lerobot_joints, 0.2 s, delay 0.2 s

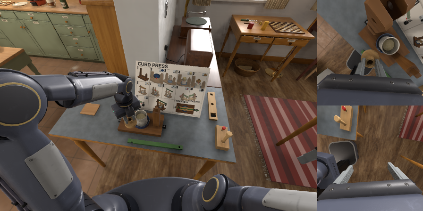R joints 36 -17 -24 101 -17 77 -59, 138 -519 283, 0 0 -100, 0 -100 0, 103. L joints -34 30 -15 103 -14 56 57, 427 90 161, 0 1 -100, 47 -88 -1, 27. Torso joints 502. Base. Head -6 50. Camera 46 -9 711, 63 -7 -77, -11 -99 0
{"right_j1.pos": 35.9, "right_j2.pos": -16.9, "right_j3.pos": -24.2, "right_j4.pos": 101.3, "right_j5.pos": -17.2, "right_j6.pos": 76.9, "right_j7.pos": -58.6, "right_grip.pos": 94, "left_j1.pos": -34.0, "left_j2.pos": 30.2, "left_j3.pos": -15.3, "left_j4.pos": 102.9, "left_j5.pos": -14.0, "left_j6.pos": 55.9, "left_j7.pos": 57.1, "left_grip.pos": 24, "t1.pos": 502.3, "forward.pos": 0.0, "left.pos": 0.0, "turn_left.pos": 0.0, "pan.pos": -6.0, "tilt.pos": 50.5}

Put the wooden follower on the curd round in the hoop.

{"right_j1.pos": 35.9, "right_j2.pos": -16.9, "right_j3.pos": -24.2, "right_j4.pos": 101.3, "right_j5.pos": -17.2, "right_j6.pos": 76.9, "right_j7.pos": -58.7, "right_grip.pos": 94, "left_j1.pos": -32.3, "left_j2.pos": 42.8, "left_j3.pos": -13.7, "left_j4.pos": 87.6, "left_j5.pos": -11.0, "left_j6.pos": 58.3, "left_j7.pos": 57.6, "left_grip.pos": 0, "t1.pos": 502.3, "forward.pos": 0.0, "left.pos": 0.0, "turn_left.pos": 0.0, "pan.pos": -6.0, "tilt.pos": 50.5}
